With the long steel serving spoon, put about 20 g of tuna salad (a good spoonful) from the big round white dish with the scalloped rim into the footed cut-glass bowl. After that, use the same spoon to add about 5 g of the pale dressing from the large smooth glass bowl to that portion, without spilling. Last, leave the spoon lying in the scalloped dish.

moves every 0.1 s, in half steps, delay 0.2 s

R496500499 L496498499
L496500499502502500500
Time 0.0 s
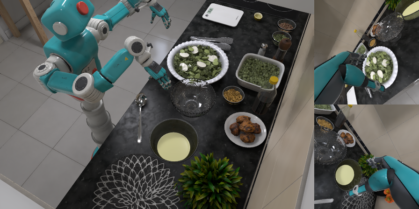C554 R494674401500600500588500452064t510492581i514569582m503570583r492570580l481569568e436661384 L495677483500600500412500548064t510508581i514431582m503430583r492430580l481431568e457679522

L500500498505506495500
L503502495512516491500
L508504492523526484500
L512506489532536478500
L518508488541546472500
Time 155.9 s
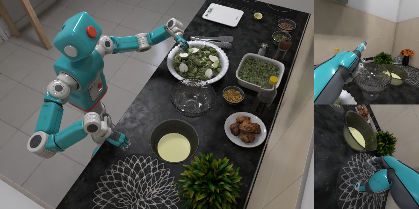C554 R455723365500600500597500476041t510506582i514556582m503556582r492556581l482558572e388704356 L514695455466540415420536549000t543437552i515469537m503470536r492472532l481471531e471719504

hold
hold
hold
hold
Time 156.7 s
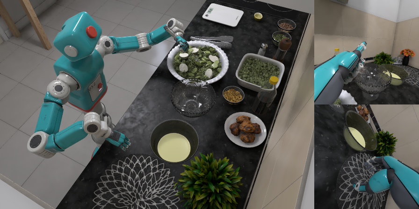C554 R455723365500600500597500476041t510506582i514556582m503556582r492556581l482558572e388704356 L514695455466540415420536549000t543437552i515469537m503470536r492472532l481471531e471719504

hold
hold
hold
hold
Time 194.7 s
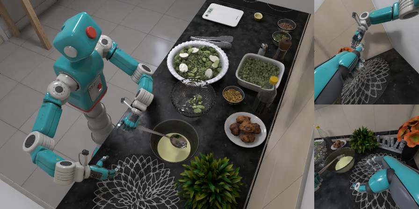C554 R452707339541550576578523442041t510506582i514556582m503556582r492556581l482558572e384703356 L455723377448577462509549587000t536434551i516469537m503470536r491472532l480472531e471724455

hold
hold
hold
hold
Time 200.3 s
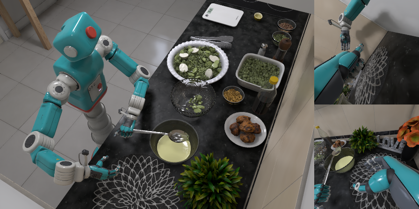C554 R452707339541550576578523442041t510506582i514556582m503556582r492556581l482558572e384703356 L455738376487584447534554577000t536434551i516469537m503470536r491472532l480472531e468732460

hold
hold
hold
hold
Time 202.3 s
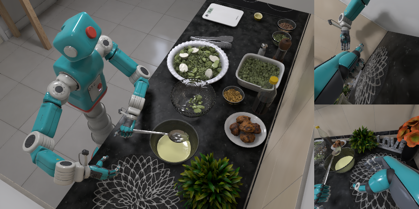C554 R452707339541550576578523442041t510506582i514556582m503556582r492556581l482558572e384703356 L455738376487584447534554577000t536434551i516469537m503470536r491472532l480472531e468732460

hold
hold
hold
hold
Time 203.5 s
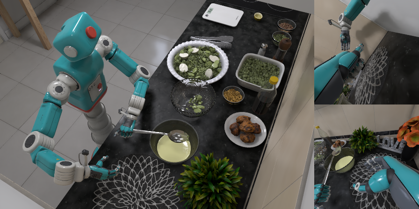C554 R452707339541550576578523442041t510506582i514556582m503556582r492556581l482558572e384703356 L455738376487584447534554577000t536434551i516469537m503470536r491472532l480472531e468732460

hold
hold
hold
hold
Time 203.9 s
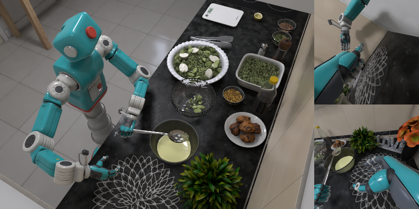C554 R452707339541550576578523442041t510506582i514556582m503556582r492556581l482558572e384703356 L455738376487584447534554577000t536434551i516469537m503470536r491472532l480472531e468732460

hold
hold
L497492503501500504500
L497484503502500510500
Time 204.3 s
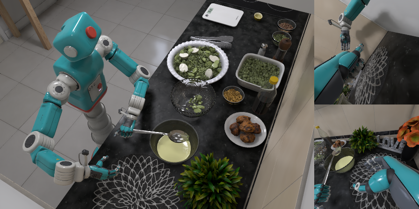C554 R452707339541550576578523442041t510506582i514556582m503556582r492556581l482558572e384703356 L455738376487584447534554577000t536434551i516469537m503470536r491472532l480472531e468732460

L497474505502500520500
L497468505504500528500
L501464504506500534500
L505464503506500534500
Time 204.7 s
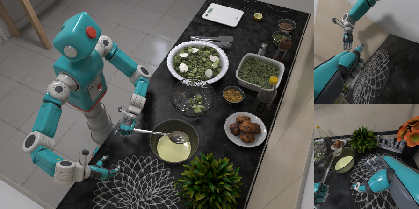C554 R452707339541550576578523442041t510506582i514556582m503556582r492556581l482558572e384703356 L455735376479583448528556578000t536434551i516469537m503470536r491472532l480472531e468731459

L506470501506500534500
L508480500505500530500
L513494501504500526500
L513506501503500524500
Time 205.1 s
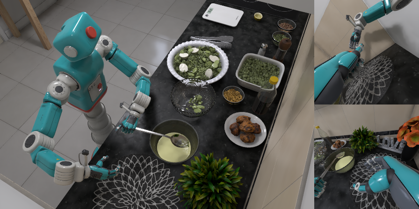C554 R452707339541550576578523442041t510506582i514556582m503556582r492556581l482558572e384703356 L455728376458577452514558581000t536434551i516469537m503470536r491472532l480472531e469730457

L511512502504498518500
L507518503502498510500
L505520503
L503520503
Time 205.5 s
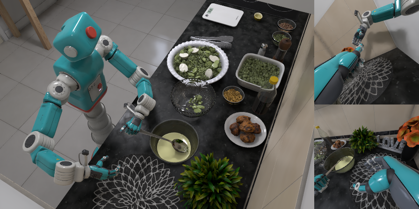C554 R452707339541550576578523442041t510506582i514556582m503556582r492556581l482558572e384703356 L458730376447571454504557582000t536434551i516469537m503470536r491472532l480472531e468730456

L501514504
L499508504
L500504502
hold
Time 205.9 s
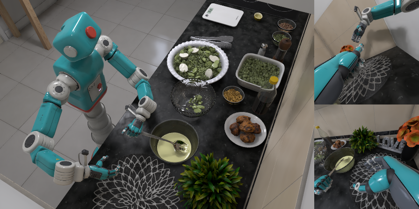C554 R452707339542550576578523442041t510506582i514556582m503556582r492556581l482558572e384703356 L458733376447571454504557582000t536434551i516469537m503470536r491472532l480472531e466732456

hold
hold
hold
L499498504
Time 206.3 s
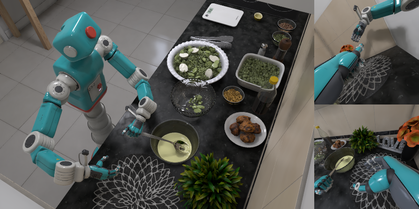C554 R452707339541550576578523442041t510506582i514556582m503556582r492556581l482558572e384703356 L458734375447571454504557582000t536434551i516469537m503470536r491471532l480472531e466732456

hold
hold
hold
hold
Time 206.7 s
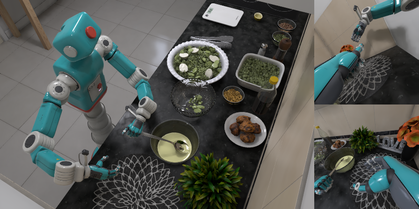C554 R452707339541550576578523442041t510506582i514556582m503556582r492556581l482558572e384703356 L459734375447571454504557582000t536434551i516469537m503470536r491471532l480472531e466732456

hold
hold
hold
hold
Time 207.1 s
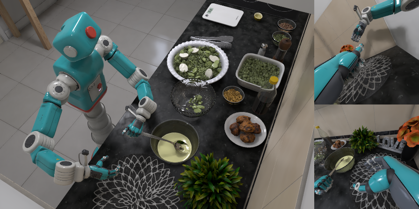C554 R452707339541550576578523442041t510506582i514556582m503556582r492556581l482558572e384703356 L459734375447571454504557582000t536434551i516469537m503470536r491471532l480472531e466732456

hold
hold
hold
hold
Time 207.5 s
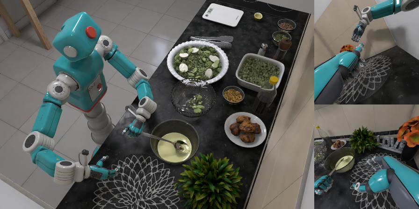C554 R452707339541550576578523442041t510506582i514556582m503556582r492556581l482558572e384703356 L459734375447571454504557582000t536434551i516469537m503470536r491471532l480472531e466732456

hold
hold
hold
hold
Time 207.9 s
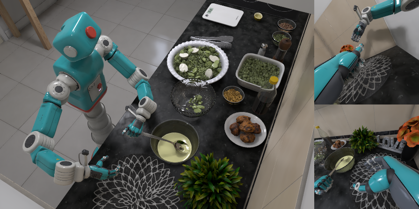C554 R452707339541550576578523442041t510506582i514556582m503556582r492556581l482558572e384703356 L459734375447571454504557582000t536434551i516469537m503470536r491471532l480472531e466732456

hold
hold
hold
hold
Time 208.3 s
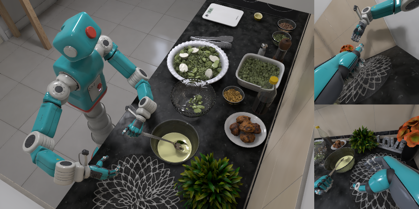C554 R452707339541550576578523442041t510506582i514556582m503556582r492556581l482558572e384703356 L459734375447571454504557582000t536434551i516469537m503470536r491471532l480472531e466732456

hold
hold
hold
hold
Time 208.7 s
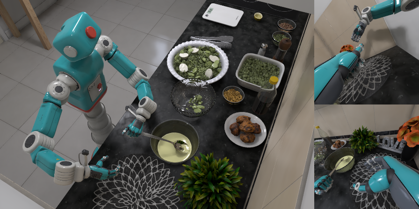C554 R452707339541550576578523442041t510506582i514556582m503556582r492556581l482558572e384703356 L459734375447571454504557582000t536434551i516469537m503470536r491471532l480472531e466732456

hold
hold
hold
hold
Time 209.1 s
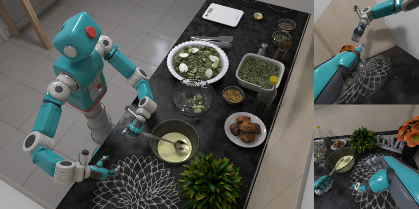C554 R452707339541550576578523442041t510506582i514556582m503556582r492556581l482558572e384703356 L459734375447571454504557582000t536434551i516469537m503470536r491471532l480472531e466732456

hold
hold
hold
hold
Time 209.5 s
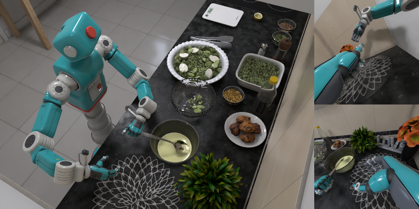C554 R452707339541550576578523442041t510506582i514556582m503556582r492556581l482558572e384703356 L459734375447571454504557582000t536434551i516469537m503470536r491471532l480472531e466732456

hold
hold
hold
hold
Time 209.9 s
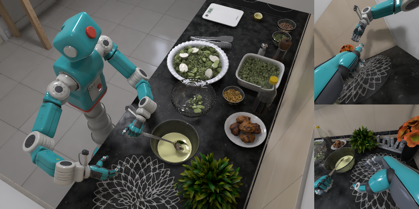C554 R452707339541550576578523442041t510506582i514556582m503556582r492556581l482558572e384703356 L459734375447571454504557582000t536434551i516469537m503470536r491471532l480472531e466732456

hold
hold
hold
hold
